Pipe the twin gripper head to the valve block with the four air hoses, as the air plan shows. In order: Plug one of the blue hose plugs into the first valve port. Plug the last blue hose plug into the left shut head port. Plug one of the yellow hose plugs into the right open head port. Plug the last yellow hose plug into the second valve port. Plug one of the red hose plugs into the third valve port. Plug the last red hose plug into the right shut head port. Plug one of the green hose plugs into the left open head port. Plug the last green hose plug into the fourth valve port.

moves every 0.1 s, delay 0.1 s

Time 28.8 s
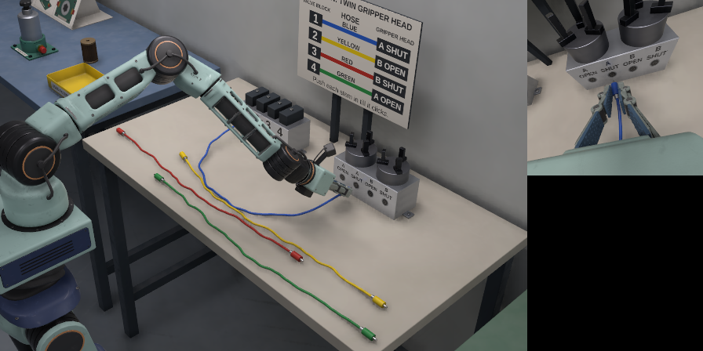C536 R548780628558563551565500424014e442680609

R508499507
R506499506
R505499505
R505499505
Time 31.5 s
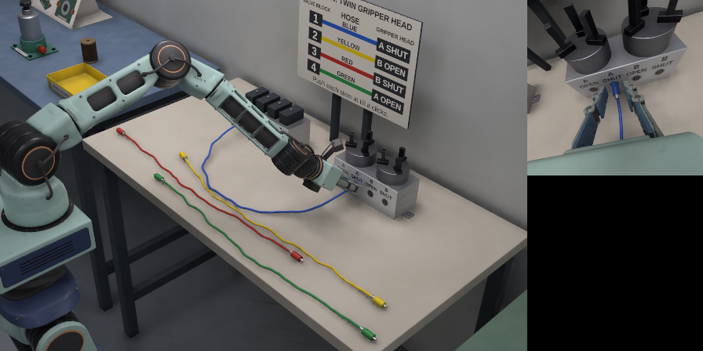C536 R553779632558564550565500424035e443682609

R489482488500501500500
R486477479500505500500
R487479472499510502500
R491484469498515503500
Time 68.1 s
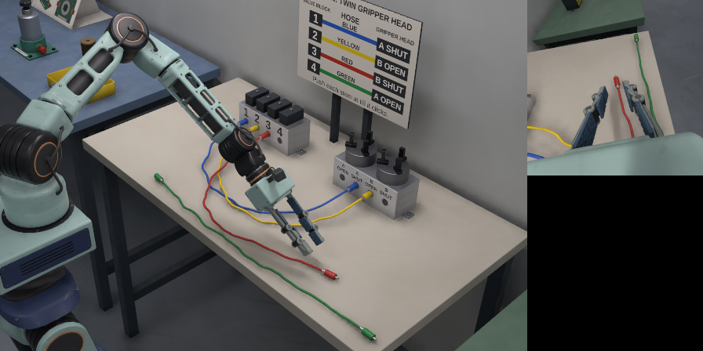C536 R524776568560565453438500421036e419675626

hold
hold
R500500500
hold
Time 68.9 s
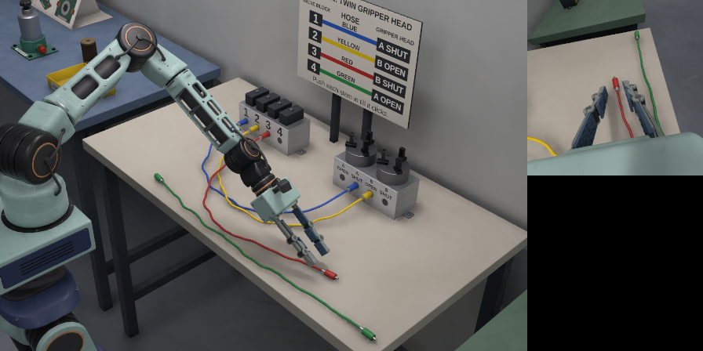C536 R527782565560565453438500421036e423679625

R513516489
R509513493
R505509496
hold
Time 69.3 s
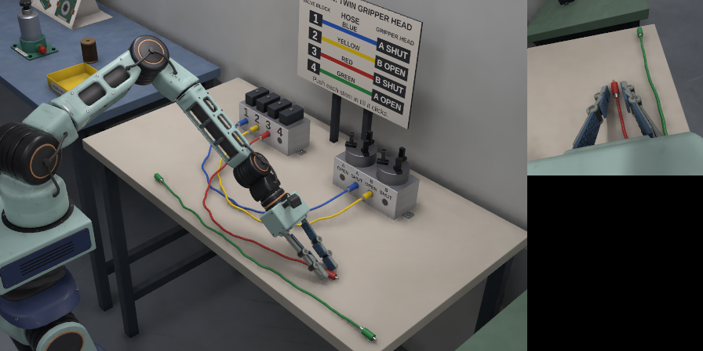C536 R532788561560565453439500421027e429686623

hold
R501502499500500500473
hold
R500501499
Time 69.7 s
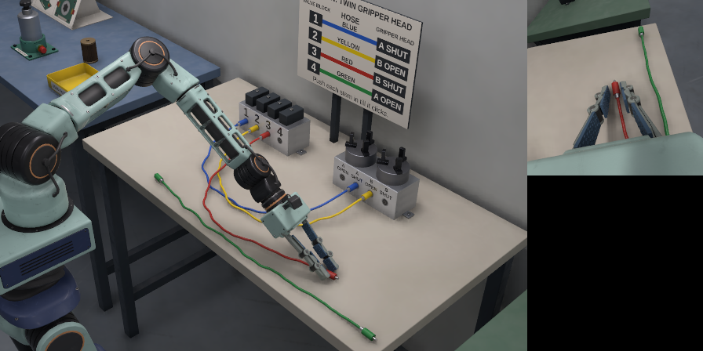C536 R533788561561564454439501421021e429687623

hold
hold
hold
hold
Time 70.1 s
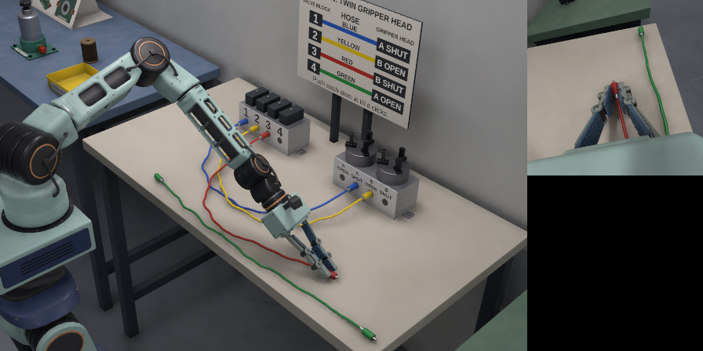C536 R533788561561564453439500421014e429687623

hold
R500489500500499500500
R501478502501497500500
R504472507502492499500
R507473511503488498500
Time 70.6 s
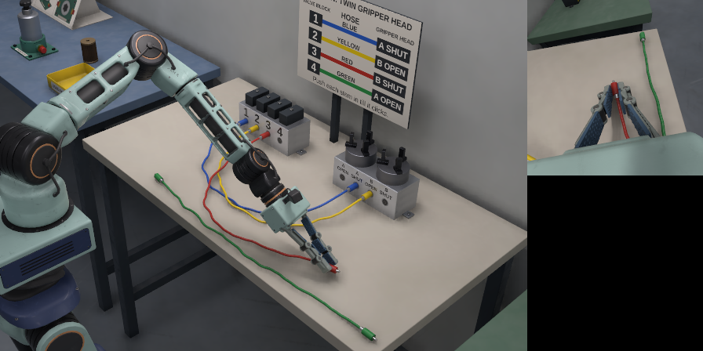C536 R533782561563565456442501419014e428683623

R510479516503486498500
R513484519503484499500e500487496
R514491521503484499500e504491494
R514495522504484499500
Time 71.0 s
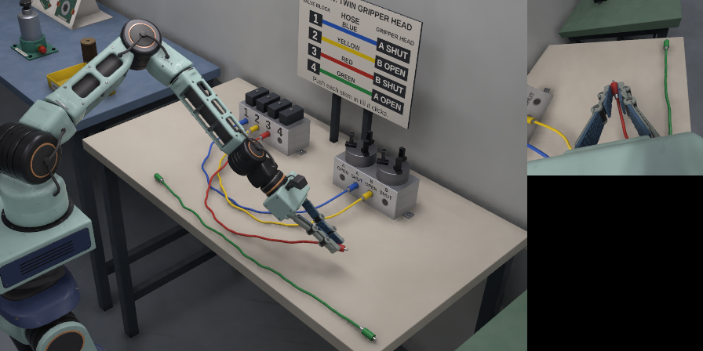C536 R537774568572565474461506408014e426676622

R514498524503483499500
R514499524502482499500
R513500523501481500500
R513500523501481500500
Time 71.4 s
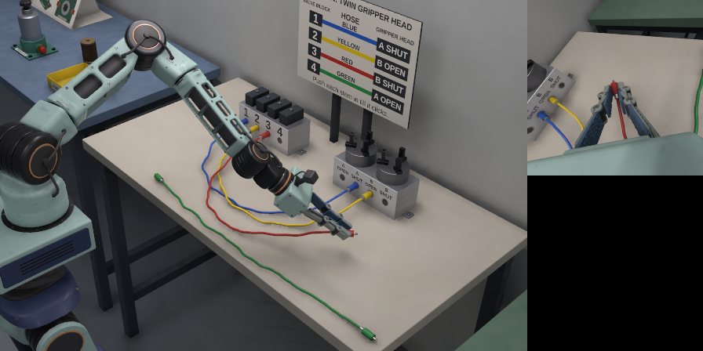C536 R543773579576565496486510401014e429675619

R513500522500481500500
R513501523499481500500
R513500522499480500500
R513500522499480500500
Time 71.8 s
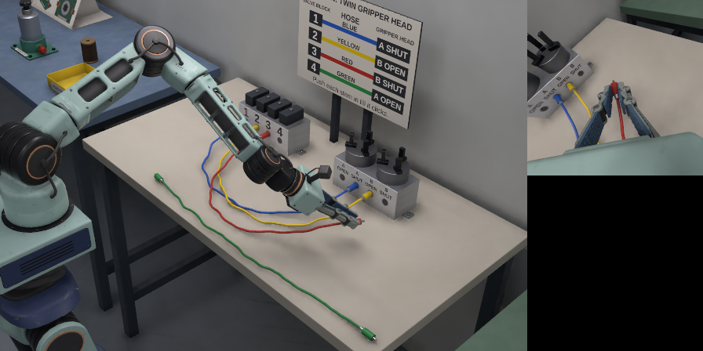C536 R549773589574565517515509402014e435677615

R513501520498481499500
R512503520497481499500
R512504519497480498500
R513506518498481498500
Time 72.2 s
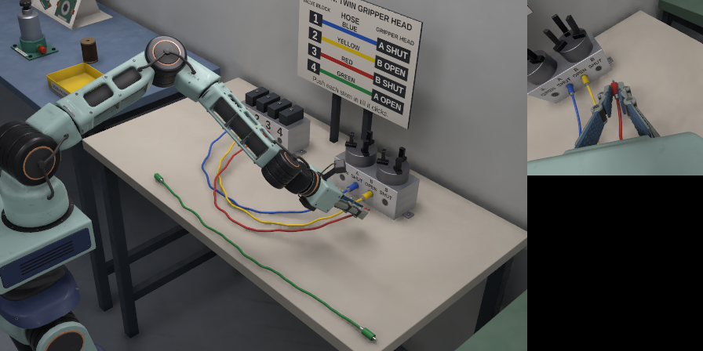C536 R555774598567565536543505410014e442681610

R517511519498482498500
R519515520498484498500
R518512517499490499500
R514506514500496499500
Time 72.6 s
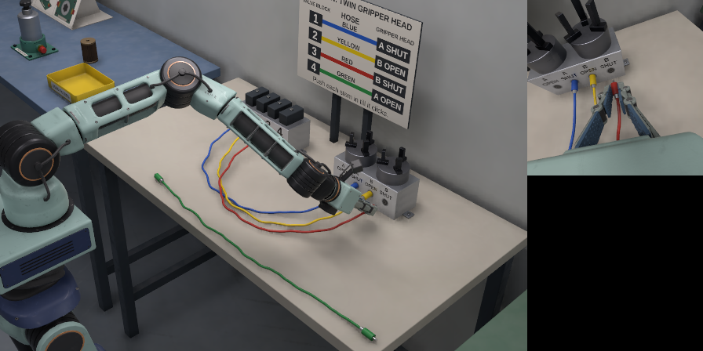C536 R562779606558565550565501424014e450690602

R508502508
hold
hold
R500499500
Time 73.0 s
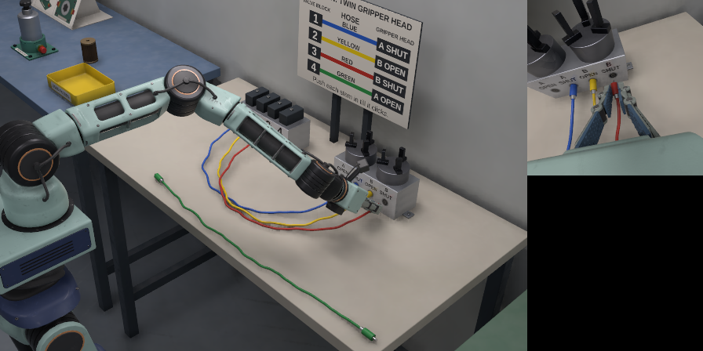C536 R565780609557565551566500425014e452694600

hold
hold
R503499501500501500500
R505499503
R505500504500501500500
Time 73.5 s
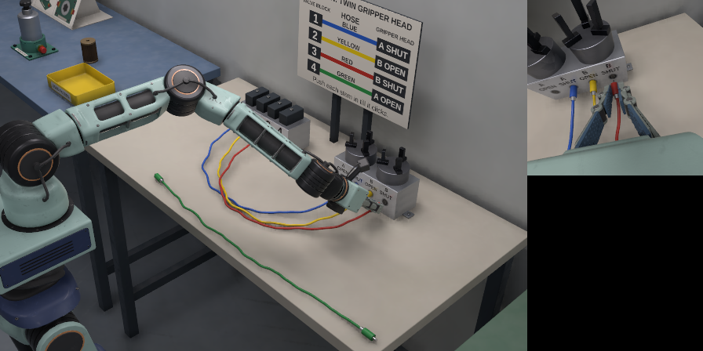C536 R566779609558564550565500424014e452694600

R505500504
R505500505
R505500505
R505500505
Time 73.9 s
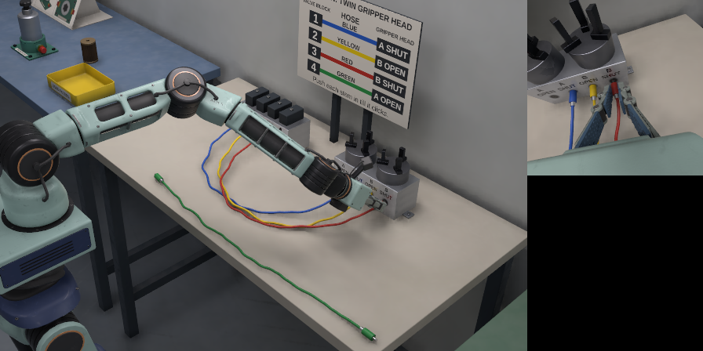C536 R568779611558565550565500424014e452695600

R506500506
R508500507
R508500507
R509500508
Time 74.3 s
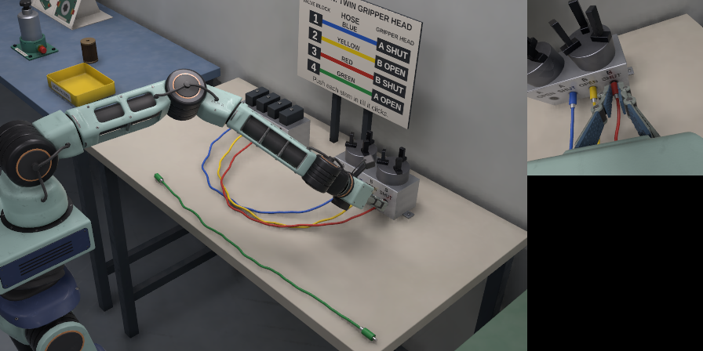C536 R569779612557566549565500424014e453696599

R510500509
hold
hold
R505498504
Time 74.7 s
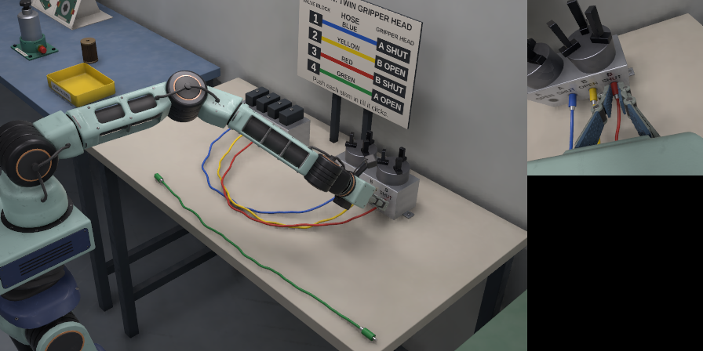C536 R570780613557566549565500424014e453697598

R502499502
R500499501
R499499500
R499499499
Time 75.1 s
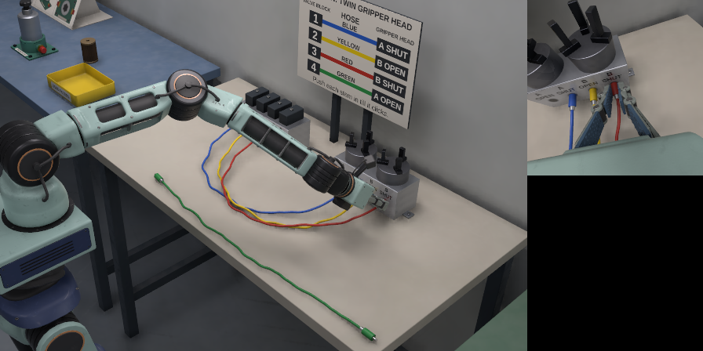C536 R570780613558565549565500424014e453696599

R499499499500500500500
hold
hold
R499499499500500500522
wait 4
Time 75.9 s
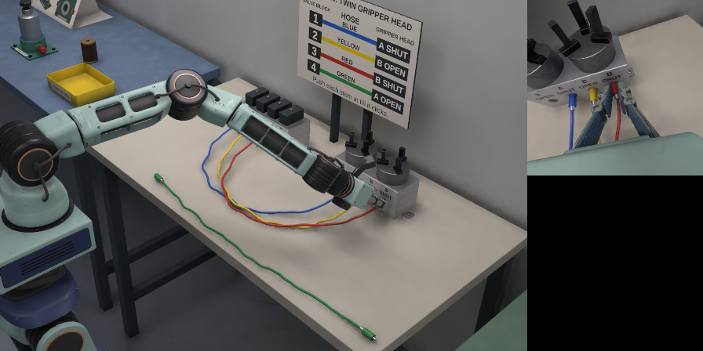C536 R570780613558565549565500424014e453696599

hold
R500500500
hold
hold
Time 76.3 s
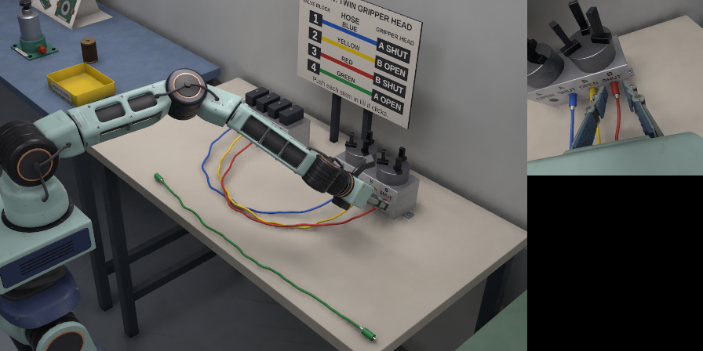C536 R569779612558565549565500424036e453696599

hold
R494491494
R488482488500501500500
R483477480502506500500e487476513
R482478472503512500500
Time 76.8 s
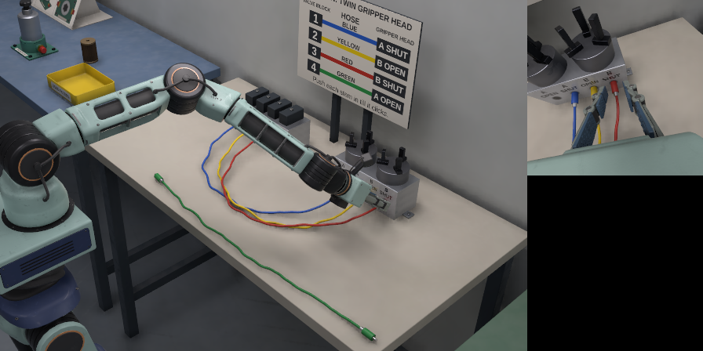C536 R567775610559565549564500423036e451691601

R485484471504516499500
R489491471504518499500
R491498471504518499500
R492499471504519499500
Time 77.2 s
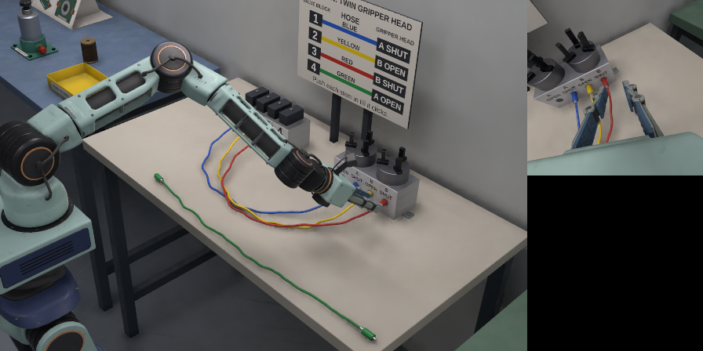C536 R560769598569561538546504411036e445682607

R492500470503519499500
R492501470502519498500
R492501469502519498500
R492501468502520498500
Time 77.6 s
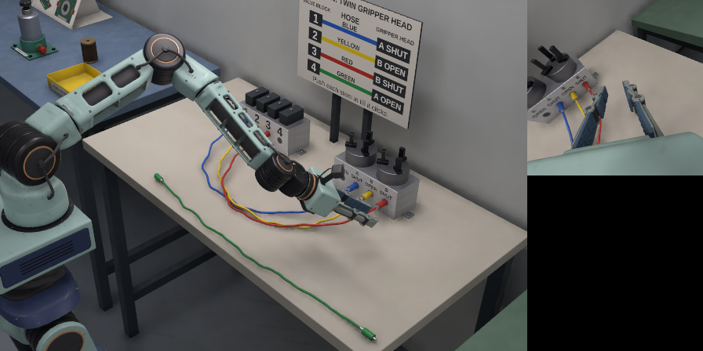C536 R557768584579558520519508402036e440680611

R492501467501519499500
R491502467501519499500
R491501467500519499500
R491501466499519500500
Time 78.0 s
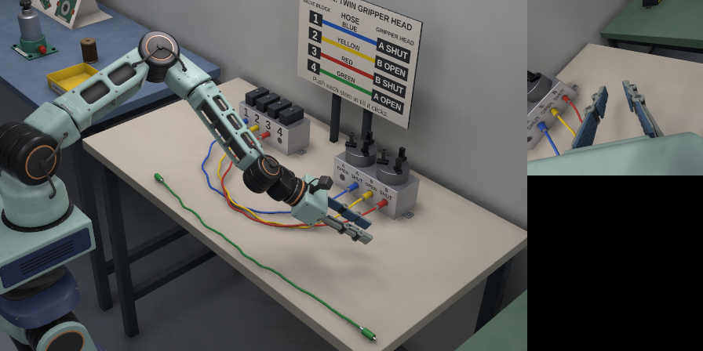C536 R553769570583556499491511401036e437680615

R491501467499518501500
R491501467499517501500
R491501467499517502500
R490502466498517503500
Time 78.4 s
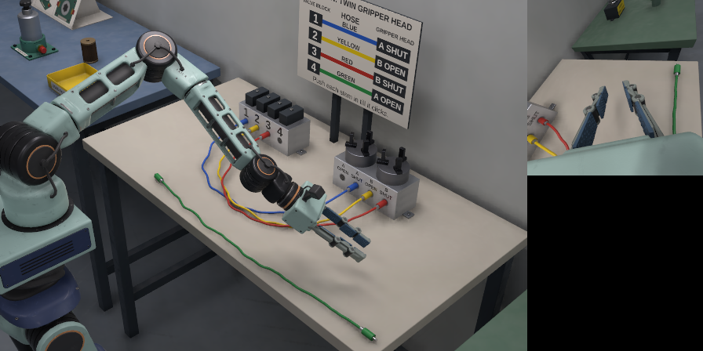C536 R549770556579556476465510407036e436681616

R490501467498517504500
R491501468499516504500
R491502467499516504500
R491505468499515505500
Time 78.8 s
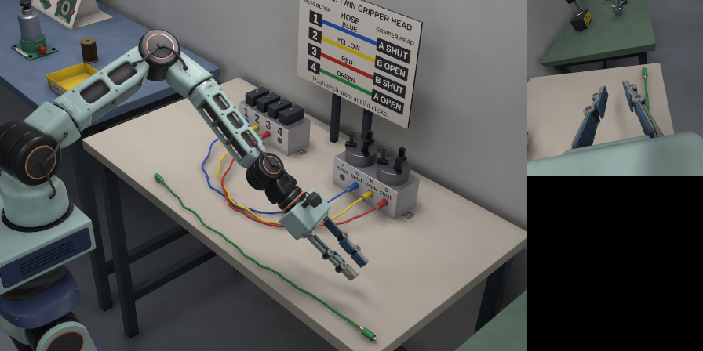C536 R545770541567560456442506419036e438678612

R493509467499513505500
R495515468500511504500
R499519477500507503500
R502518487500503501500
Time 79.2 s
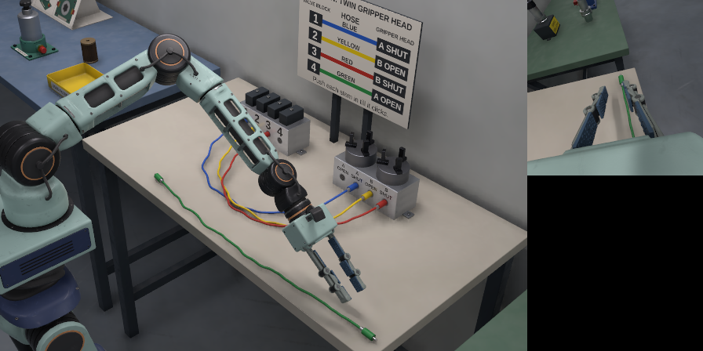C536 R542774526553563443427501432036e445678604

R501511495500501500500
R501503499
hold
hold
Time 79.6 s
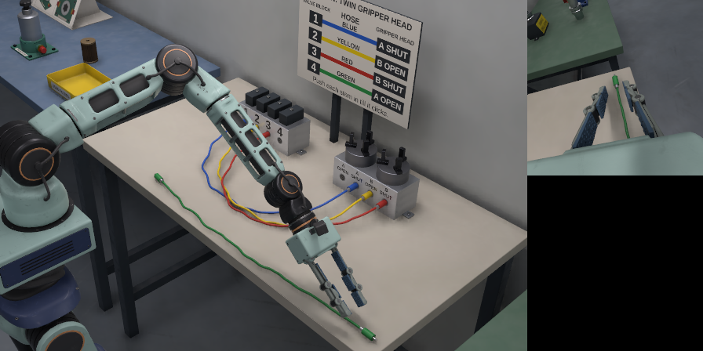C536 R543779523551564442425500434036e448682602

R505506494
R510512488500500500491
R513517484
R514517484
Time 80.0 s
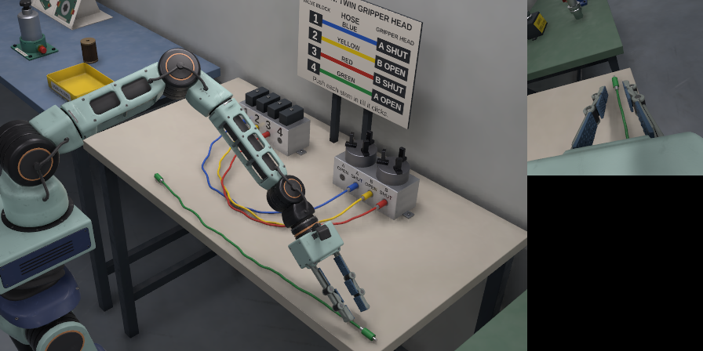C536 R545782520551564442425500434036e450684600

R510515487
R506511492
R503505497
hold
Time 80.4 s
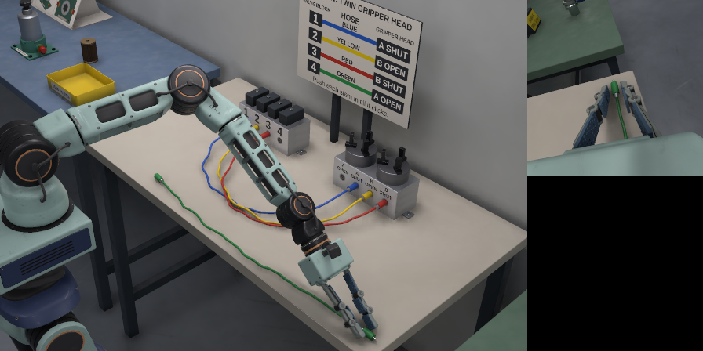C536 R549788515551564442425500434027e455691594

hold
R500502500500500500473
hold
hold
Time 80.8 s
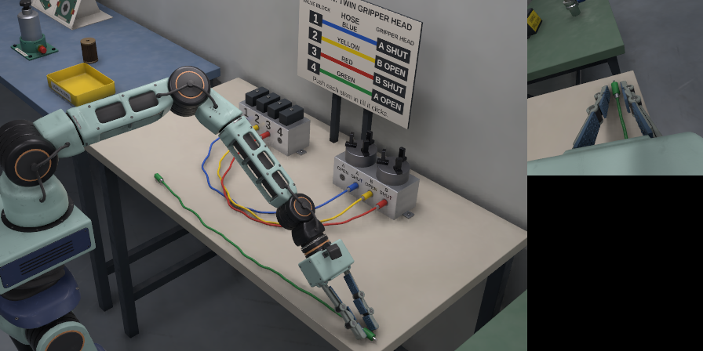C536 R549788515551563442425501434025e455691594

R499502499500500501500
hold
hold
hold
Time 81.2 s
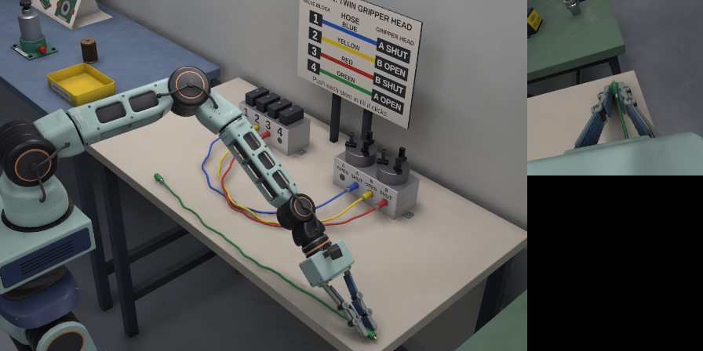C536 R550788515551564442425500434014e455691594

hold
R499489500
R498477503500499501500
R498468514502494502500
R496466525503490503500
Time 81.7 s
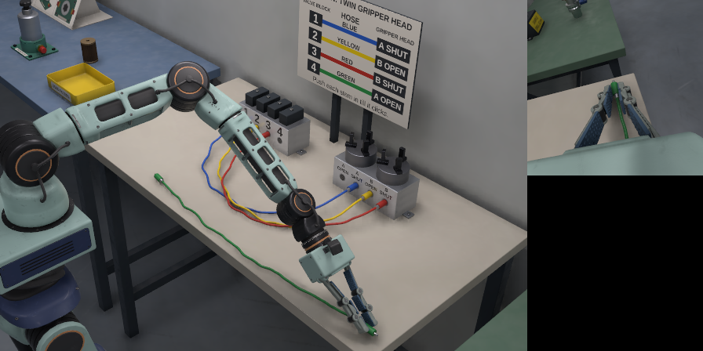C536 R549784515551564443425500433014e454686594

R494476536503487504500
R493489543503484505500
R493497546503482505500
R493500547503481505500
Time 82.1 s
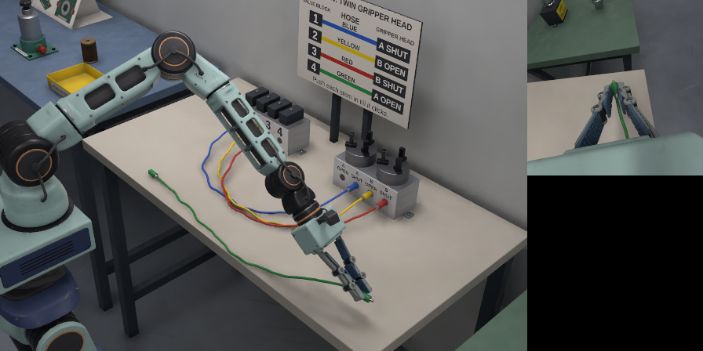C536 R547773530558569456440500420014e448669594

R493501547503481504500
R493501548503481504500
R492501548502481504500
R492500548501481503500e492483494
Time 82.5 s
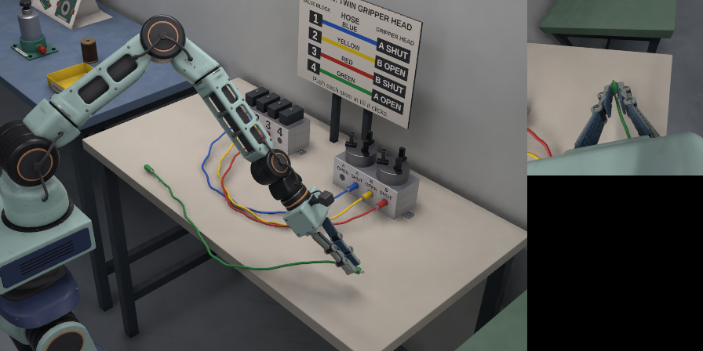C536 R544773551563574476465500406014e443660594

R493500548501481502500e493487496
R492500548501481502500
R492500548500481501500
R492501548500481499500
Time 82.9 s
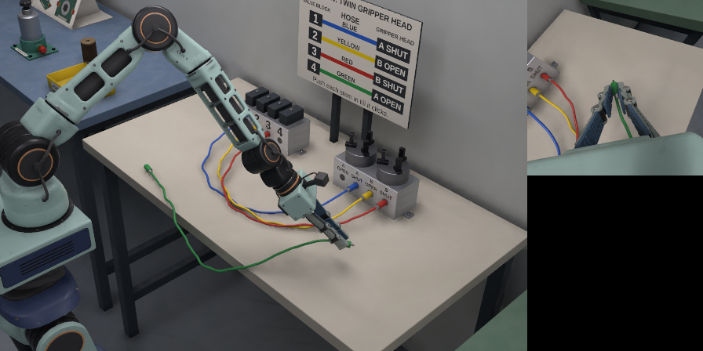C536 R540773572565576495493500400014e440654593

R493500548501481498500
R493500547501481497500
R492500547501481497500
R492500547502482496500e497504508
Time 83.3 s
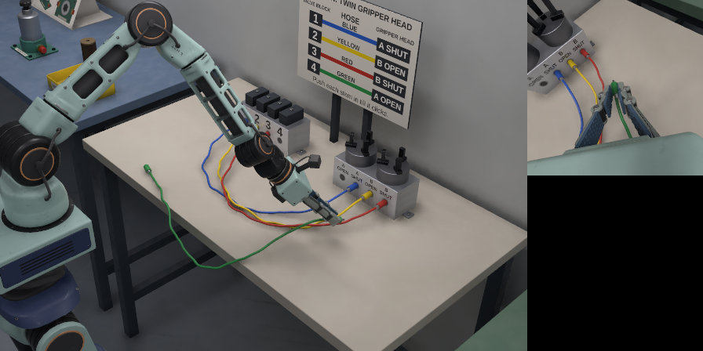C536 R537773593566574515522500402014e436654599

R492500547503482496500e498505507
R493500547503481495500e499508508
R495502548503481495500
R498505548503483495500
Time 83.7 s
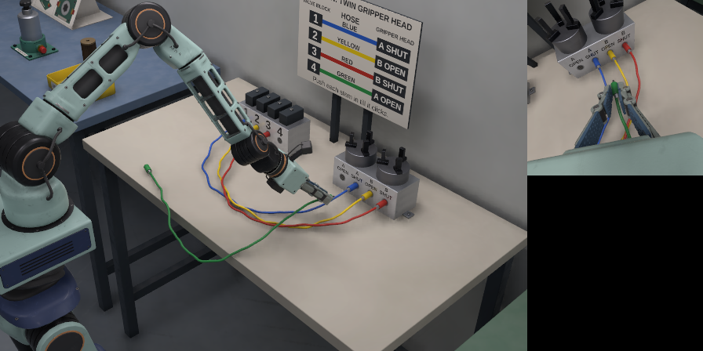C536 R533773614563569535548500412014e435657603

R507513541503487497500
R515518534502491498500
R518514523
R516507515501499499500
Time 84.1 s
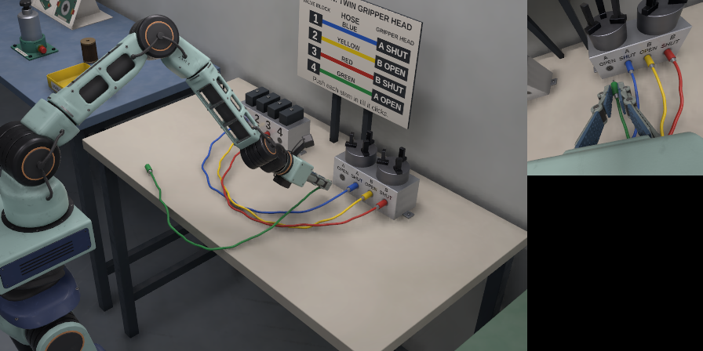C536 R536778633558564550565500424014e439666605

R509502507
hold
hold
hold
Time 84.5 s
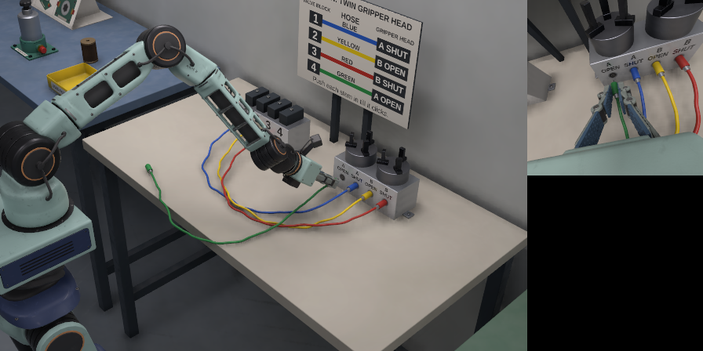C536 R540780637558564551566500425014e441670606

R502500501
R505500504500501500500
R506500505
R506500504
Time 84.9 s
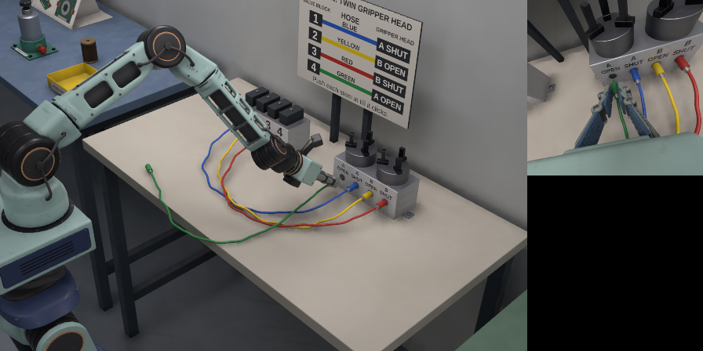C536 R541780638558563551566500425014e441671606

R505499504
R505499504
R505499505
R506499506
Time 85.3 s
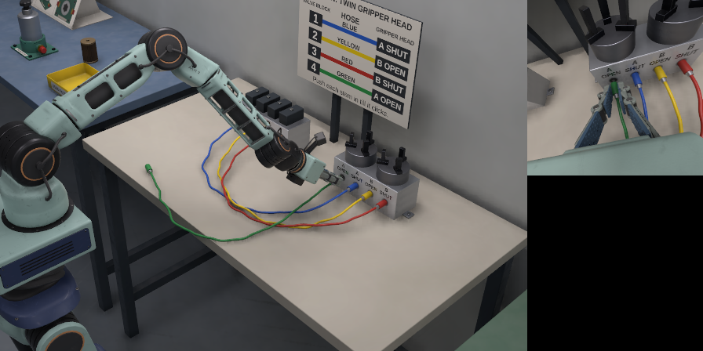C536 R543779639558564550565500424014e442672605

R507499507
R508499508
R509499508
R510499509
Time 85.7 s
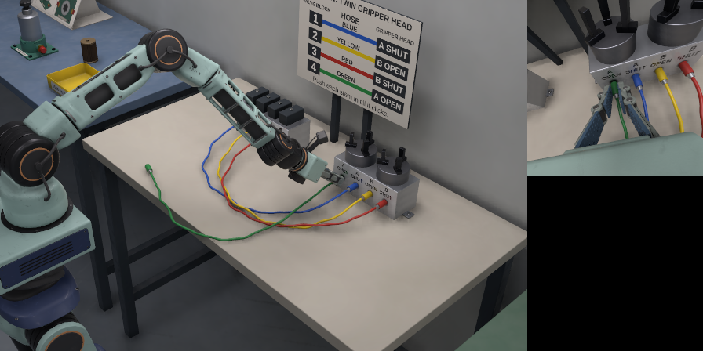C536 R544779640558565550565500424014e442672605

hold
R507499506
hold
hold
R505499504
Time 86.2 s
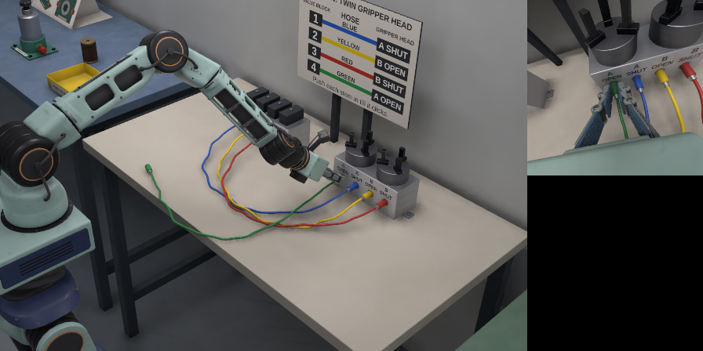C536 R545780641557565550566500424014e443673605

R502499502
R501499501
R499500500
R499500499
